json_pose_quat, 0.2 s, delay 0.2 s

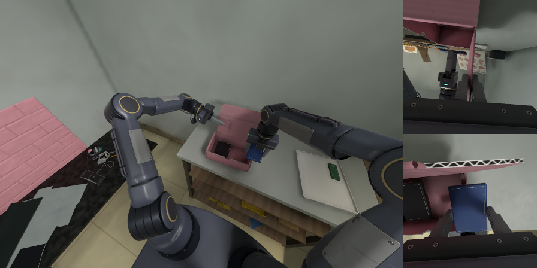R 468 -37 102, 1 -1 -100, 6 -100 1, 65. L 533 152 154, 1 -96 -26, 100 2 -4, 7. Base. Camera 44 35 618, 60 29 -75, 43 -90 0
{"right": {"position": [0.468, -0.037, 0.102], "rotation": [0.003, 1.000, 0.029, 0.004], "gripper": 0.065}, "left": {"position": [0.533, 0.152, 0.154], "rotation": [0.423, 0.548, 0.576, -0.434], "gripper": 0.007}, "base": [0.000, 0.000, 0.000]}

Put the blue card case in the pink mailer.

{"right": {"position": [0.467, 0.027, 0.058], "rotation": [0.002, 1.000, 0.028, 0.004], "gripper": 0.060}, "left": {"position": [0.533, 0.152, 0.155], "rotation": [0.423, 0.547, 0.577, -0.435], "gripper": 0.005}}
